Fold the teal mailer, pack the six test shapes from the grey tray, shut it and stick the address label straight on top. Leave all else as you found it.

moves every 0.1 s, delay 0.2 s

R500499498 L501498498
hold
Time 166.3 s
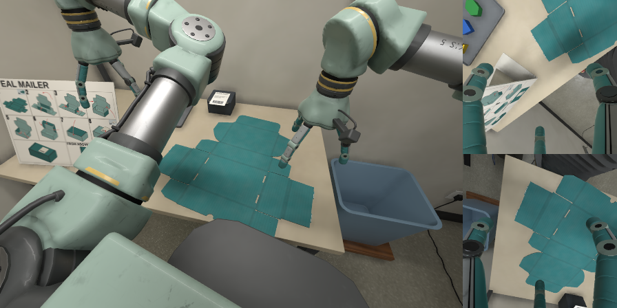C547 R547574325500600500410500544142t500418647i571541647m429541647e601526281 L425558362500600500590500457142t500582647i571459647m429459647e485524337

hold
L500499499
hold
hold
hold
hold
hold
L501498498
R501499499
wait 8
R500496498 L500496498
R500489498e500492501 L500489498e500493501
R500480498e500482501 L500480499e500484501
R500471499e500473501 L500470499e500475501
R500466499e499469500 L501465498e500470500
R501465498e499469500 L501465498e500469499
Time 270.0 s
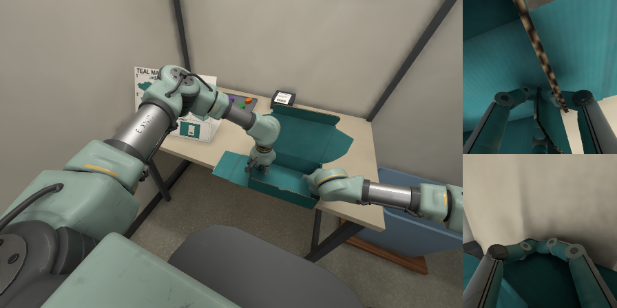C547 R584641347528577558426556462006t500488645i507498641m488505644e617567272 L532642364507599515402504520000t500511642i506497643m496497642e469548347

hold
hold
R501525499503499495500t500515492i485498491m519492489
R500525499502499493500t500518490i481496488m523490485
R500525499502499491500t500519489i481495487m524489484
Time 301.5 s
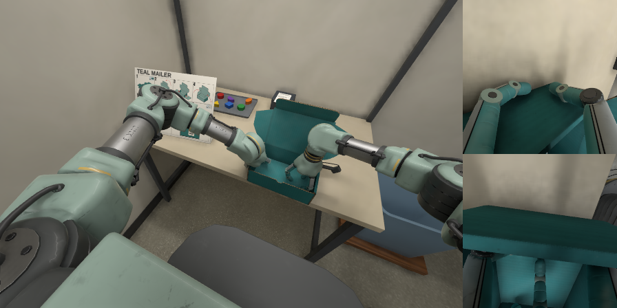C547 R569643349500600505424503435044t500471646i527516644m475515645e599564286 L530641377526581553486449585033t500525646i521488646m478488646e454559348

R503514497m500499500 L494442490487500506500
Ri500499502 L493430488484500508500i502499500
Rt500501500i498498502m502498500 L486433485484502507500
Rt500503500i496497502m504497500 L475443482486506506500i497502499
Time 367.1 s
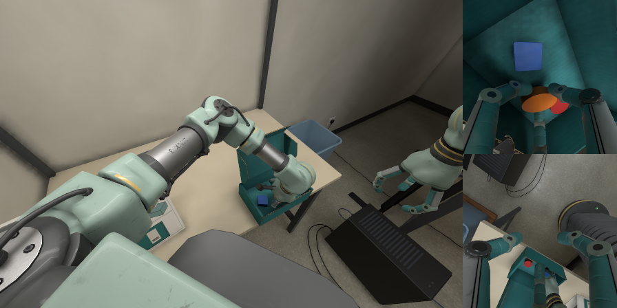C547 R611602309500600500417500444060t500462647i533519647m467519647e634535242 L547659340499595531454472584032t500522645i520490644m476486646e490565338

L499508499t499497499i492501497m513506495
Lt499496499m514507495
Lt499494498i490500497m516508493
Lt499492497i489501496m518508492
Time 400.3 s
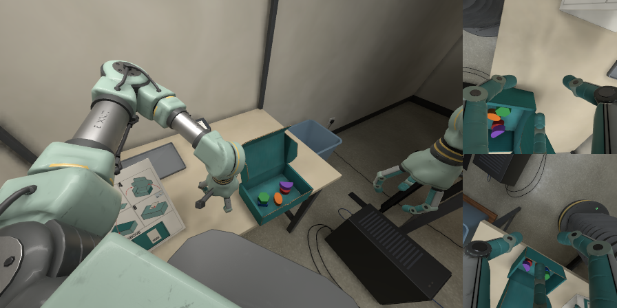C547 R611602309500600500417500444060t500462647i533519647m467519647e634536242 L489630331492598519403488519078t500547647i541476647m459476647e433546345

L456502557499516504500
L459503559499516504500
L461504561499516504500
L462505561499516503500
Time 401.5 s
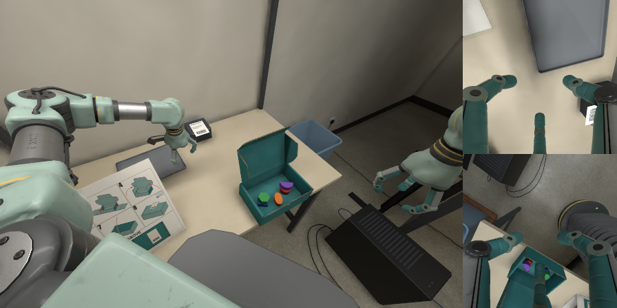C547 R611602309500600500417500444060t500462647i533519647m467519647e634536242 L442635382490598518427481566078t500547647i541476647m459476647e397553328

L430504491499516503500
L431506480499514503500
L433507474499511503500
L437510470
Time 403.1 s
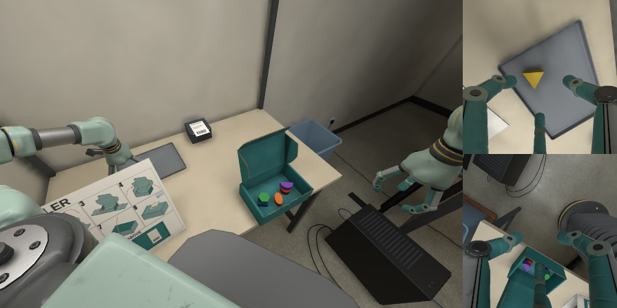C547 R612602309500600500417500444060t500462647i533519647m467519647e634536243 L393644368490598518446479582077t500546647i540477647m460477647e373554300

L496544499500508501500t500497499i496502499m504502499
L498538499500505501500t500493498i491505498m509505498
L499530499t500499500i499500500m501500500
L500518498t500501501i502499501
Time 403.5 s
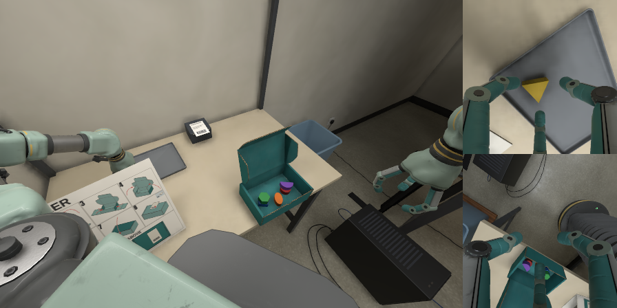C547 R612602309500600500417500444060t500462647i533519647m467519647e635536242 L391658368490598518455479587063t500540646i534480646m466480646e376557305

Lt500503501
hold
Lt500495500i496502501m503502501
Lm504501501
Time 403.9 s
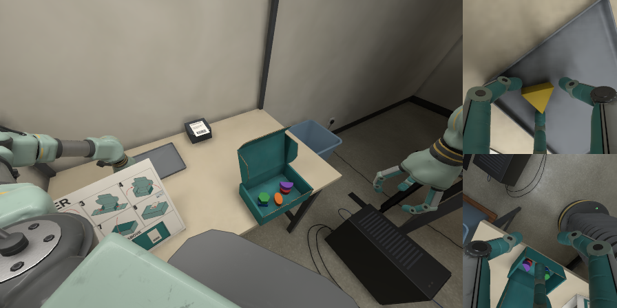C547 R612602309500600500417500444060t500462647i533519647m467519647e634536243 L391662368490598519455479587062t500541647i534481646m467482646e377558307

Lt500495500m504501501
Lt500495500i495501500m505501500
Lt500495500i495501500m505501500
Lt500495500i495501500
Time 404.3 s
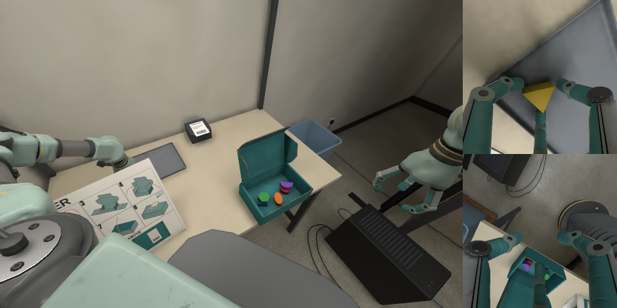C547 R612602309500600500417500444060t500462647i533519647m467519647e634536243 L391662368490598518455479587054t500535647i531483647m469484646e377558308

Lt500495500i495501500m504501500
Lt500495500i496501500m504501500
Lt500495500i496502501
Lt500495500i496501501m504501501
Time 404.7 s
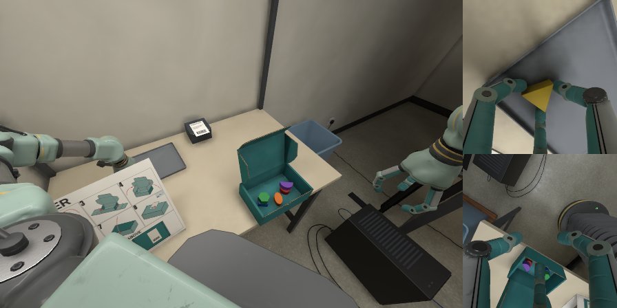C547 R612602309500600500417500444060t500462647i533519647m467519647e634536243 L391662368490598518455479587044t500528647i527485646m473485646e377558308

Lt500495500i496502501
L500501500t500495500i496502500m504501501
Lt500495500i495502500m504502500
Lt500495500i495502500m504502500
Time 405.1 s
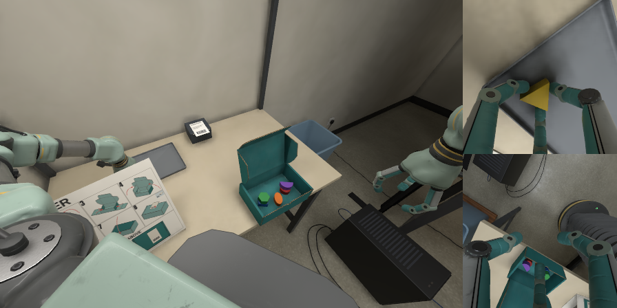C547 R612602309500600500417500444060t500462647i533519647m467519647e634536243 L391662368490598518455479587034t500522647i523488647m476487646e377558308

Lt500495500i495502500m504502500
Lt500497499i497501499m502501499
Lt500493496i491504496m509504496
Lt500488494i485508493m515508493
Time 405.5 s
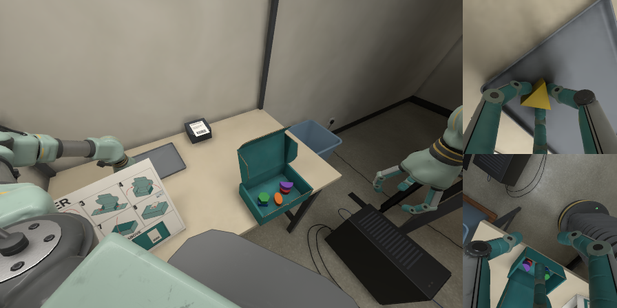C547 R612602309500600500417500444060t500462647i533519647m467519647e634536243 L391663368490598518455479587028t500518647i520489647m479488646e377558308

Lt500487494i484509492m516508493
Lt500488494
hold
hold
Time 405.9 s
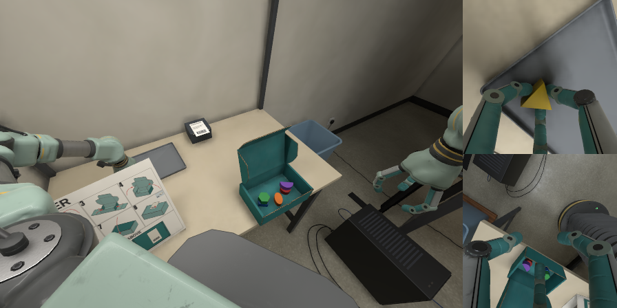C547 R612602309500600500417500444060t500462647i533519647m467519647e634536243 L391663368490598518455479587025t500517646i518489646m480489645e378558308

L504477501i486509493
L509457504
L522443512
L534446518
L546454526e514495523
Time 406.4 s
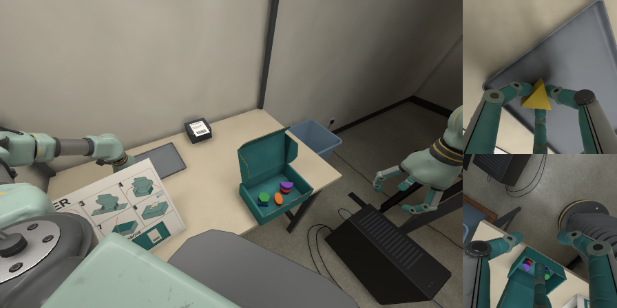C547 R612602309500600500417500444060t500462647i533519647m467519647e635536242 L393656369490598518455479587024t500516646i518489646m480489646e376556304

L553462530e523496535
L558471532e530495541
L561478530t500490495i486510493m516507493
L564484521
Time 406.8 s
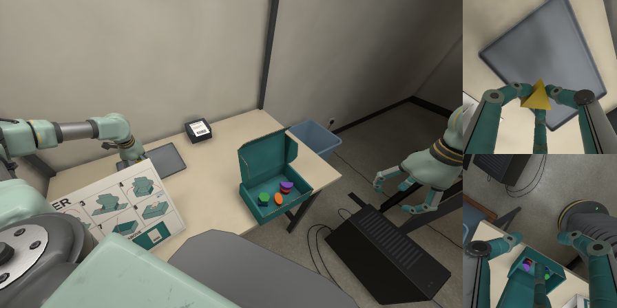C547 R612602309500600500417500444060t500462647i533519647m467519647e635536243 L407641377490598519455479587024t500516646i518489646m480489646e381554312

L567488510
L570491498
L570492488
L569492480
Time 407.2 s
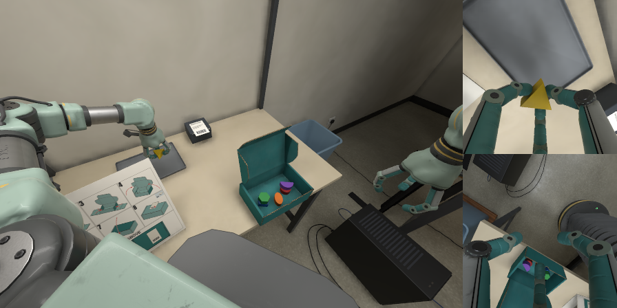C547 R612602309500600500417500444060t500462647i533519647m467519647e634535242 L428636383490598518455479587025t500517646i518489646m480489646e392553324

L567492474e532494525
L562492465e531492523
L556492457
L548492448i486510492m516506492
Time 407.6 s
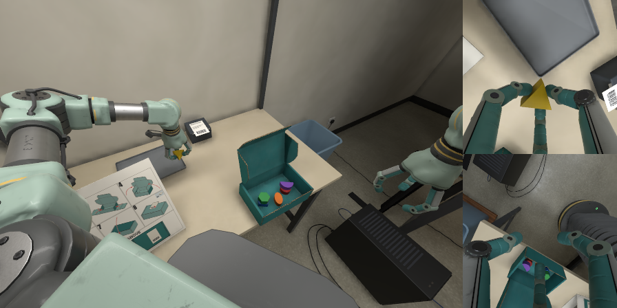C547 R612602309500600500417500444060t500462647i533519647m467519647e634535242 L450634377490598519455479587025t500517646i518489646m480489646e401551331

L541492442
L536493438
L534493436
L535493436
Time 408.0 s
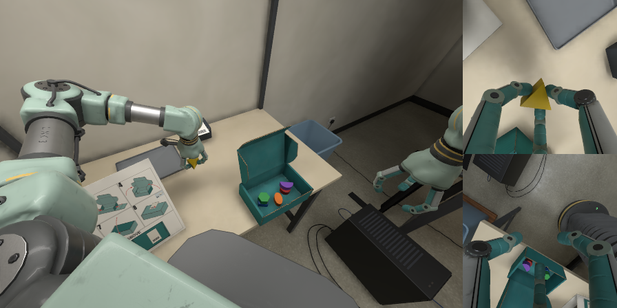C547 R611602309500600500417500444060t500462647i533519647m467519647e634536242 L466632361490598519455478587024t500517646i519490646m481489645e408549335

L536493438
L540493441
L544493444
L550493448
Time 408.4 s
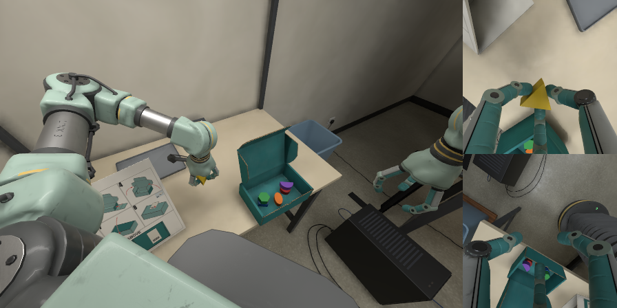C547 R612602309500600500417500444060t500462647i533519647m467519647e634536242 L477630341490598519455478587024t500517646i519490646m481489645e421547341

L553492452
L556492456
L558493460
L562495471
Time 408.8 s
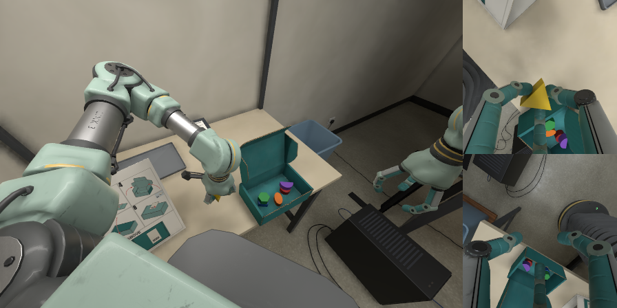C547 R611602309500600500417500444060t500462647i533519647m467519647e634536242 L493628324490598519455478587024t500517646i519490646m481489645e447544347

L564499484
L563508503
L559516519
L556518531
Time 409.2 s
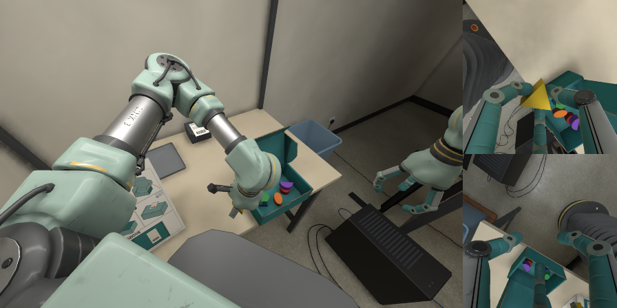C547 R611602309500600500417500444060t500462647i533519647m467519647e634536242 L513627315489598519455478587024t500517646i519490646m481489645e472542345

L554513539
L554508543e524522494
L551507545e524524492
L544518542
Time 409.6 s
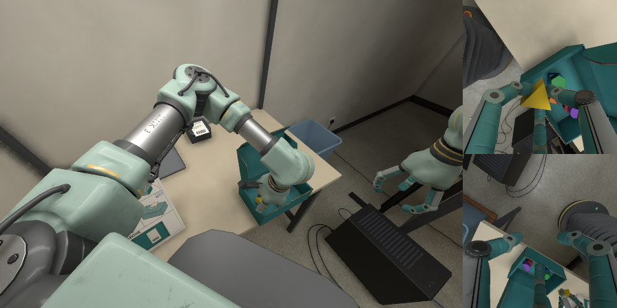C547 R611602309500600500417500444060t500462647i533519647m467519647e634535242 L532633324489598518455479587024t500517646i519490646m481489645e482548342

L533532536
L519546524
L508554513
L501549505
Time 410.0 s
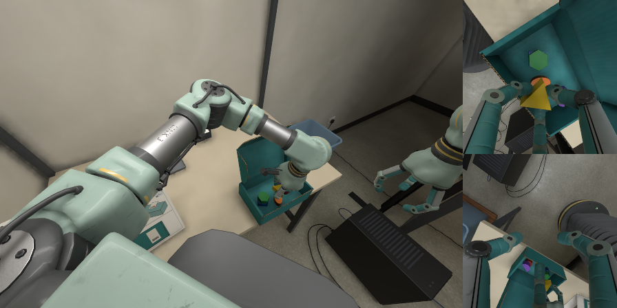C547 R611602309500600500417500444060t500462647i533519647m467519647e633535242 L547639337489598518455479587024t500517646i519490646m481489645e489558339

L498540501
L497526500
L498517499
hold
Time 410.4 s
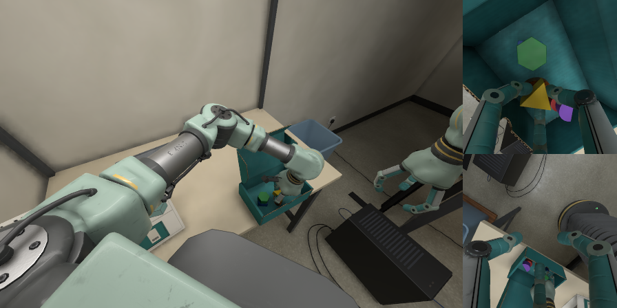C547 R611602309500600500417500444060t500462647i533519647m467519647e633535242 L548654339489598518455479587024t500517646i519490646m481489645e490570337

hold
Li484508493m514506494
hold
hold
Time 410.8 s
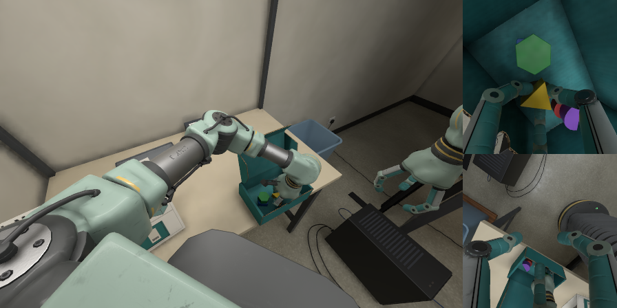C547 R611602309500600500417500444060t500462647i533519647m467519647e634535243 L549657340490598518455479587024t500518646i519491645m481489645e490571337

L499499500
hold
hold
hold
hold
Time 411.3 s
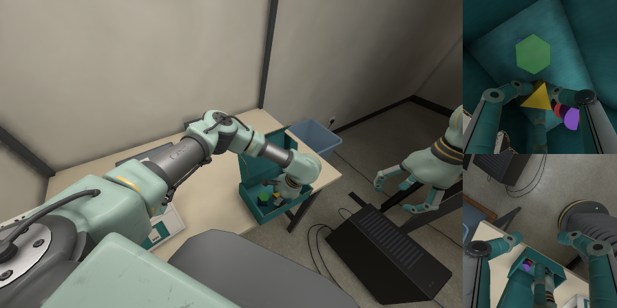C547 R611602309500600500417500444060t500462647i533519647m467519647e634535242 L549657340490598518455479587025t500517646i519491645m481489645e490571336

L498498499
hold
hold
L499499500
Lt500491496i487506494m512506495
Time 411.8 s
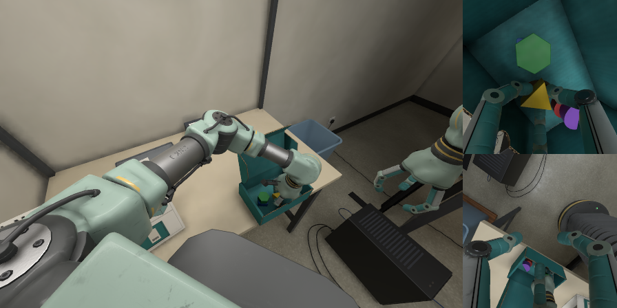C547 R611602309500600500417500444060t500462647i533519647m467519647e633535242 L549657339490598518455479587025t500517646i519490646m481489645e490571336

Lt500497498i495503498m505502498
Lt500501500i501500500m499500500
Lt500502500i502499500m499499500
Lt500503500i503498500m498498500
L498499499t500503500i503498500m498498500
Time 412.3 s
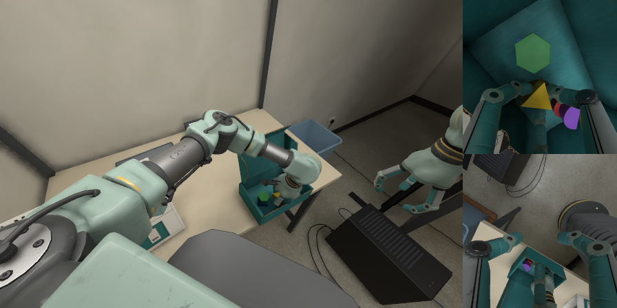C547 R611602309500600500417500444060t500462647i533519647m467519647e633535242 L549657340490598518455479587028t500520646i520490646m479489646e490571336

hold
Li503498501m501500500
L498497500t500502500m502501500
L498481500t500503500i500499500m501501500
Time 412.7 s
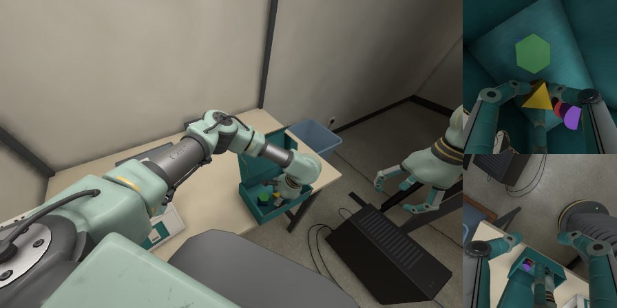C547 R611602309500600500417500444060t500462647i533519647m467519647e633535242 L549657339490598518455479587033t500522646i522488646m477487646e490571336

L497463500t500503500i500499500m499500500
L498462500m499499501
L498475499t500501500i500500501m499499501
Li500500501
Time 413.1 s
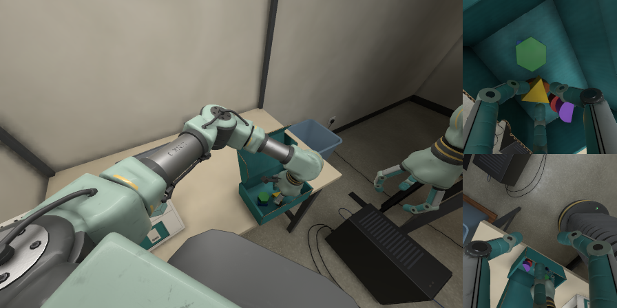C547 R611602309500600500417500444060t500462647i533519647m467519647e633535242 L548649340490598519455479587036t500526646i523487646m478488646e489565338

Lt500501500
hold
hold
hold
hold
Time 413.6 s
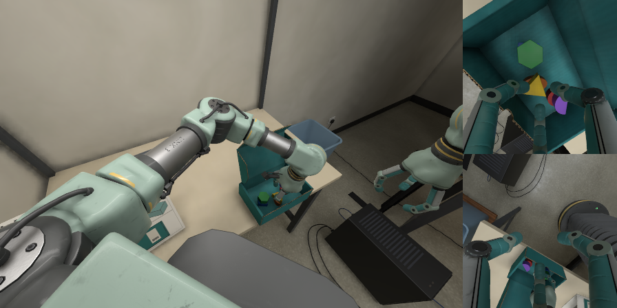C547 R611602309500600500417500444060t500462647i533519647m467519647e633535242 L548647340490598518455479587037t500527646i523487647m477487647e489563338

L497499499
hold
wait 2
R479493500t500498500i502501500m498501500 L498477499t500503500i502498500m497498500
R459488501500501500500 L497456499500501500500t500511500i510494500m490494500
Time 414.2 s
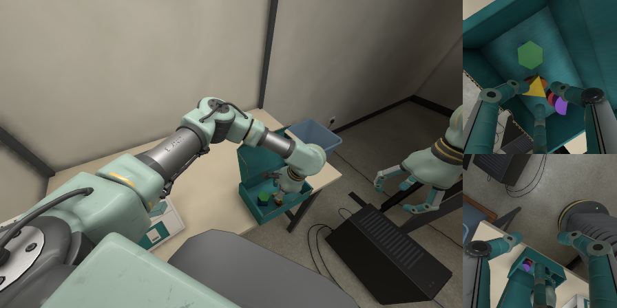C547 R611602309500600500417500444060t500462647i533519647m467519647e633535242 L548647340490598518455479587037t500527646i523487647m477487647e489563339

R442483502500504500500 L495436499498504500500
R436481502500509500500 L490433498497508500500
R435481502500513500500 L481436495495513500500
R436482502500515500500 L470442491494516500500
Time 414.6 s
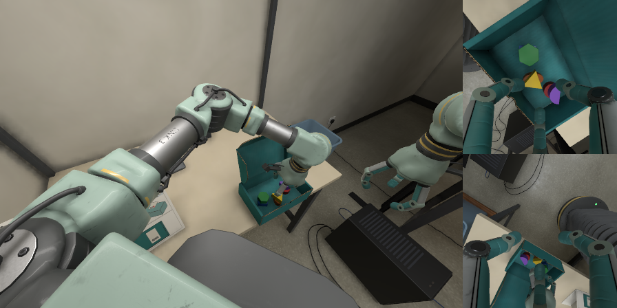C547 R596598310500600500415500448064t500460647i535520647m465520647e630530248 L547631339490598518458480589058t500537646i532482647m468482647e486552341

R437482502500515500500 L458451487494517500500
R436482502500515500500 L449459484494517500500
R436481503500515500500 L442465482494517500500
R436482502500515500500 L440468482494517500500
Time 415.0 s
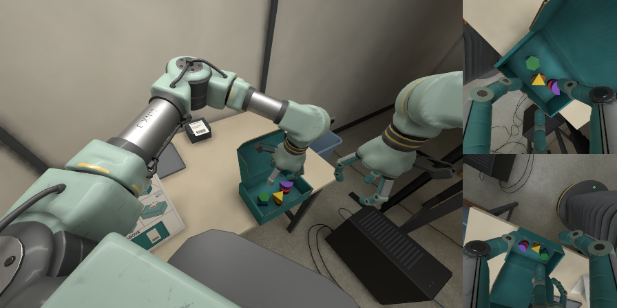C547 R576592311500600500407500463064t500460647i535520647m465520647e621521258 L536614336494599513475486596060t500538646i533481647m467481647e473540344

R436482502500516500500 L439470481494517499500
R437482502500516500500 L439471481494517499500
R437482502500516500500 L440471481494517499500
R441483502500514500500e451474522 L440470481494517499500
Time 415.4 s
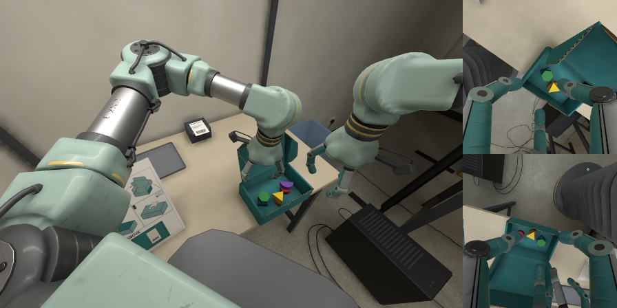C547 R556586312501600500402501480064t500460647i535520647m465520647e608511268 L517604330497600508494492600060t500538646i533481647m467481647e452534346

R457488501500510501500 L440471481494517499500
L443472482495517499500
R493497499 L460480486496512499500
R500498498 L480488492
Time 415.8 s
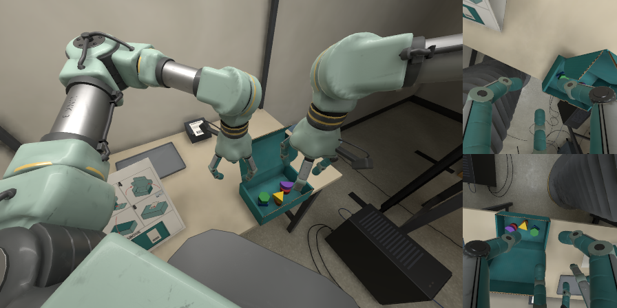C547 R541582313501600500400501493064t500460647i535520647m465520647e596504273 L498595325500600502513498599060t500538646i533481647m467481647e431531342

L495495496
hold
hold
hold
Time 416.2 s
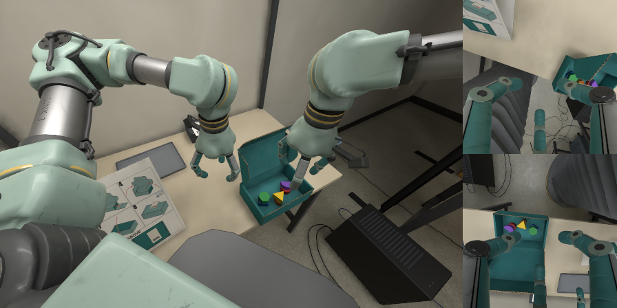C547 R541582314500600500400500493064t500460647i535520647m465520647e595504274 L492592323500600500519500598060t500538646i533481647m467481647e424530340

hold
hold
R501499497 L501499498
hold
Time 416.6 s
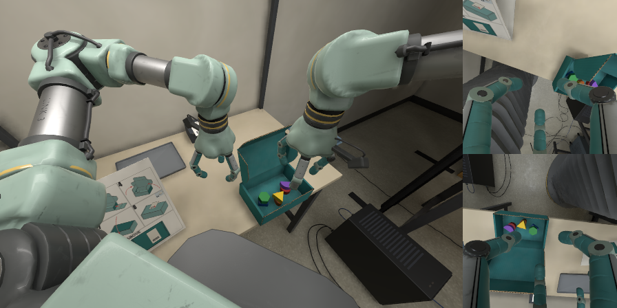C547 R540582313500600500400500493064t500460647i535520647m465520647e595504274 L492592323500600500519500598060t500538646i533481647m467481647e424530340

R502499498 L502499498
hold
hold
hold
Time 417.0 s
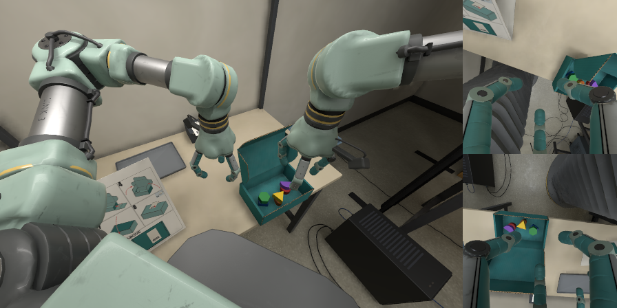C547 R541582313500600500400500493064t500460647i535520647m465520647e595504273 L492592323500600500519500598060t500538646i533481647m467481647e424530340

hold
B501496505
B503490514
B506482526
B509474536
B512466546
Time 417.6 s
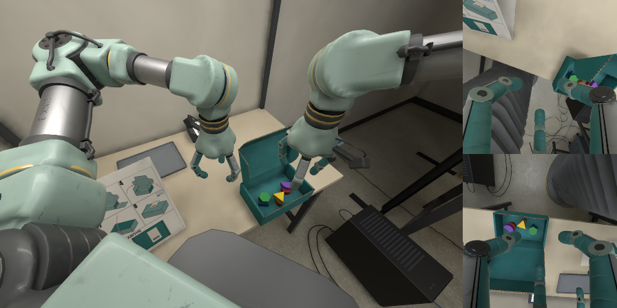C547 R541582313500600500400500493064t500460647i535520647m465520647e598504274 L493592323501600500519500598060t500538646i533481647m467481647e426530339

B515460554
B517455562
B519450569
L499499499 B521446576
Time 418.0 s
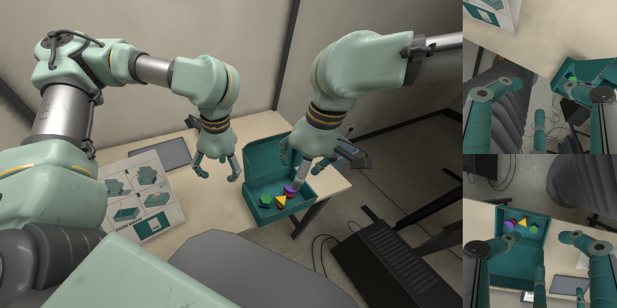C547 R541582313500600500400500493064t500460647i535520647m465520647e598504275 L493592323500600500519500598060t500538646i533481647m467481647e426530339

B523443581
B524441583
B524440585
B524439585
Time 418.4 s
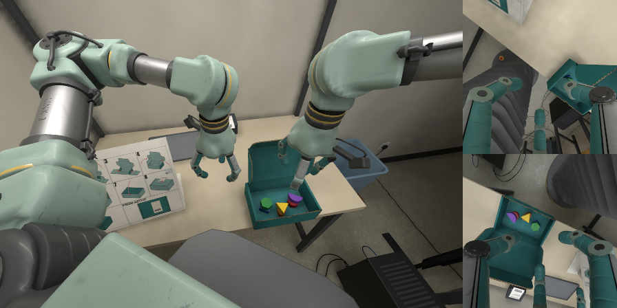C547 R541582314500600500400500493064t500460647i535520647m465520647e598504276 L493592323500600500519500598060t500538646i533481647m467481647e425531338

B524440584
B523442581
B522445577
B520448572
